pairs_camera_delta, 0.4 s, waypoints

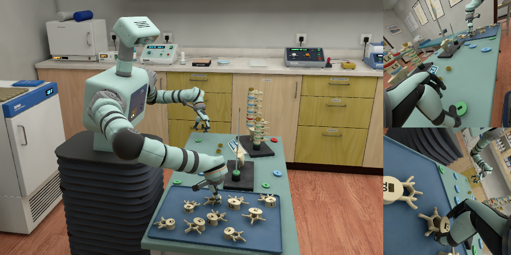R 89 251 1283, 27 88 39, -17 -36 92, 20, tips 13 17 105, 13 61 105, 5 38 53. L 44 24 1796, -24 97 8, -73 -23 64, 25, tips 13 -13 91, 14 -65 91, 5 -37 62. Base. Camera 724, -1 -93 -36

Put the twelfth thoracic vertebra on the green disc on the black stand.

R: position x=+0 y=+0 z=+0 rotation rx=+0.0 ry=-0.1 rz=+0.0 grip=-16 thumb thumb_x=+1 thumb_y=+19 thumb_z=-4 index index_x=+2 index_y=-18 index_z=-4 middle middle_x=+0 middle_y=+0 middle_z=+0 | L: position x=-4 y=+11 z=+12 rotation rx=+0.3 ry=+0.0 rz=+0.3 thumb thumb_x=+0 thumb_y=+0 thumb_z=+0 middle middle_x=+0 middle_y=+0 middle_z=+0 | base forward=+0 left=+0 turn_left=+0.0
